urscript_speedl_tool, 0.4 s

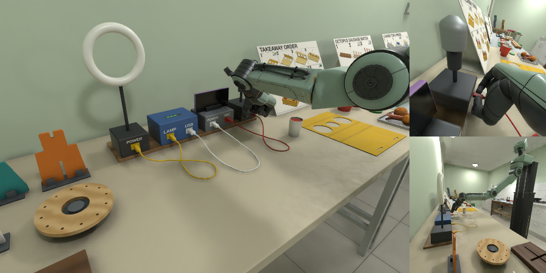R 180 345 856, -17 91 38, 87 -5 50, 0, tips 21 42 128, 24 67 132, 8 54 75, -13 51 67. Camera 378, 0 45 89, 100 1 0

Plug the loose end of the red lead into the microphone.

speedl(in_tool([0.010, 0.001, 0.001, 0.00, 0.00, 0.00]), a=5)
rq_move(255)
set_thumb([-0.003, -0.030, 0.016])
set_index([-0.007, 0.030, 0.023])
set_middle([0.000, 0.000, 0.000])
set_ring([0.000, 0.000, 0.000])
